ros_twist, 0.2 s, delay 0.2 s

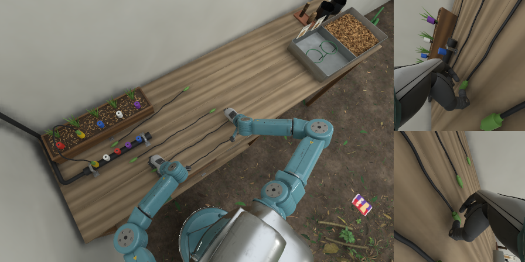R 413 -527 8, -8 -41 -91, 98 -20 0, 15, tips 17 26 106, 17 67 108, 7 44 74. L 520 -48 11, 8 40 -91, -98 21 0, 14, tips 17 -26 106, 17 -67 108, 6 -44 74. Base. Camera 286 11 1047, 19 -31 -93, -75 -66 7

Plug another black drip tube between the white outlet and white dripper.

right_twist: {linear: {x: 0.001, y: 0.000, z: -0.005}, angular: {x: 0.07, y: -0.01, z: 0.00}}
right_gripper: {position: 0.007}
right_thumb: {thumb_x: 0.000, thumb_y: 0.008, thumb_z: 0.000}
right_index: {index_x: 0.002, index_y: -0.010, index_z: 0.000}
right_middle: {middle_x: 0.000, middle_y: 0.000, middle_z: 0.000}
left_twist: {linear: {x: 0.001, y: -0.001, z: -0.003}, angular: {x: -0.08, y: 0.01, z: 0.00}}
left_gripper: {position: 0.007}
left_thumb: {thumb_x: 0.003, thumb_y: -0.005, thumb_z: 0.000}
left_index: {index_x: 0.001, index_y: 0.010, index_z: 0.000}
left_middle: {middle_x: 0.000, middle_y: 0.000, middle_z: 0.000}
cmd_vel: {linear: {x: 0.000, y: 0.000}, angular: {z: 0.00}}
